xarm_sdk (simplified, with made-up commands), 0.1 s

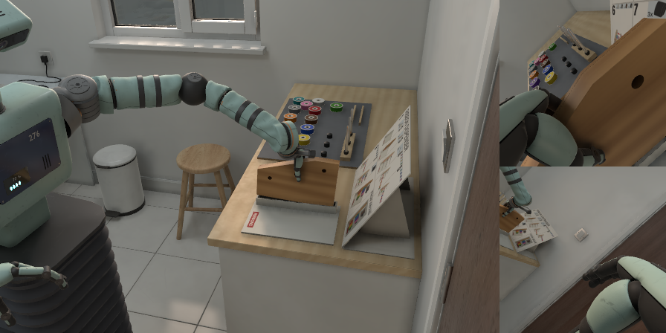R 398 -302 340, 35 35 -87, 61 61 50, 81, tips 13 -10 103, 18 89 104, 3 90 105. L 568 519 121, 9 0 -100, 11 -99 1, 18, tips 13 -22 105, 17 -52 105, 5 -52 105. Base. Camera 931 -651 875, -35 79 -51, 92 39 -5
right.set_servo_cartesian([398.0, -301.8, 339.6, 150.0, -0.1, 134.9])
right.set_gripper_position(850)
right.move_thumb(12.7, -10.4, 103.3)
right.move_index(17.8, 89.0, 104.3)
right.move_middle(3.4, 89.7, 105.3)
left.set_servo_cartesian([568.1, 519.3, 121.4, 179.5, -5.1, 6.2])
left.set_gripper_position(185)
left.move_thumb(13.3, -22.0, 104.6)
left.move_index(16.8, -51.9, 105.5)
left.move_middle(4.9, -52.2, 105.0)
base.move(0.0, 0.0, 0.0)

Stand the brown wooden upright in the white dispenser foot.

right.set_servo_cartesian([397.6, -302.0, 339.6, 149.9, -0.1, 134.9])
right.move_thumb(12.6, -10.3, 103.3)
right.move_middle(3.4, 89.6, 105.3)
left.set_servo_cartesian([569.3, 518.5, 121.6, 179.6, -7.1, 6.1])
left.set_gripper_position(32)
left.move_thumb(17.6, -61.7, 84.4)
left.move_index(16.7, -25.0, 92.1)
left.move_middle(4.4, -38.6, 98.8)
base.move(0.0, -0.2, 0.0)
